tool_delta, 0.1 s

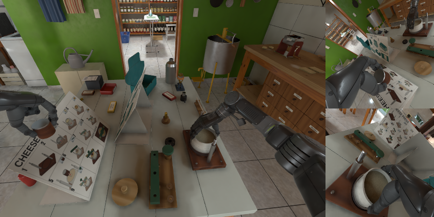R 207 566 497, -1 100 0, -99 -1 -10, 96, tips 15 -15 121, 21 111 121, 4 109 124, -12 103 123, -28 103 103. L -343 306 303, 0 100 0, -41 0 -91, 36, tips 16 -21 124, 24 -73 125, 6 -72 125, -10 -43 56, -22 -42 51. Base. Camera 664, 0 62 78, 100 0 0

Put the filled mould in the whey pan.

R500500498500500500500t498520504i499481505m501489502r501494501l500500500 L500500500500500500486t501484497i499508498m500507498r500501500l501500500 B500500500
